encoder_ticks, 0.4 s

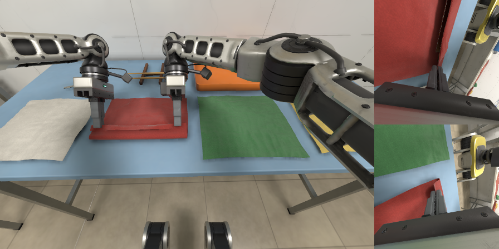R joints 90 -6 -102 45 -48 110 -38, 402 28 33, -68 -1 -73, -73 -1 68, 2. L joints 100 38 -116 74 -53 110 -56, 396 257 32, -68 -1 -73, -73 -2 68, 2. Torso joints 254. Base. Head 0 49. Camera 118 0 344, 66 0 -75, 0 -100 0
3074,1984,886,2556,1499,3300,1616,2,3188,2480,726,2891,1448,3297,1414,2,254,0,0,2048,2048,2602

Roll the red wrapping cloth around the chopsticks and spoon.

3075,1990,887,2571,1500,3294,1624,17,3189,2484,726,2899,1447,3295,1418,7,254,0,0,2048,2047,2602
